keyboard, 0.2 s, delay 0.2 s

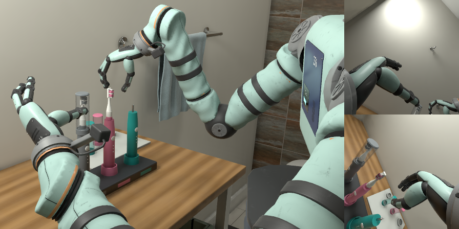R -129 248 1004, -15 98 10, -98 -16 11, 32, tips 13 18 104, 18 62 105, 3 63 105. L -184 190 665, 13 -17 98, 90 44 -4, 81, tips 13 10 103, 18 -89 104, 3 -89 105. Camera 482, 1 30 95, 100 -5 0

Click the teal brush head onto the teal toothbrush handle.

R> d6 f22 w38 i1 e1
